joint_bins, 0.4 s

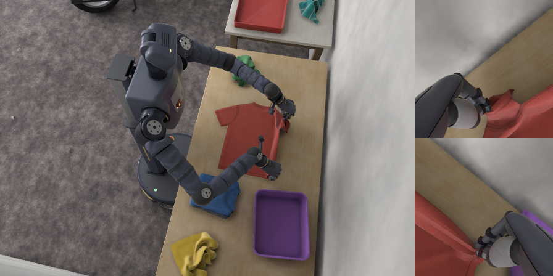R joints 61 35 -83 91 32 -64 69, 606 -140 829, 0 0 -100, 100 -2 0, 0, tips 14 42 125, 23 50 126, 5 52 126, -12 47 122, -28 49 110. L joints 44 26 -45 89 25 -77 39, 631 154 881, -1 0 -100, -100 1 1, 0, tips 14 -58 117, 22 -45 123, 4 -52 124, -12 -47 122, -28 -49 110. Torso joints 717. Base. Camera 453 -776 2382, -12 44 -89, 98 21 -2

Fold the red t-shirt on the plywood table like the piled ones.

127 131 128 135 126 125 131 0 128 128 128 128 128 128 128 128 128 128 128 128 128 128 128 121 136 127 150 128 119 137 0 128 128 128 128 128 128 128 128 128 128 128 128 128 128 128 128 128 128 128
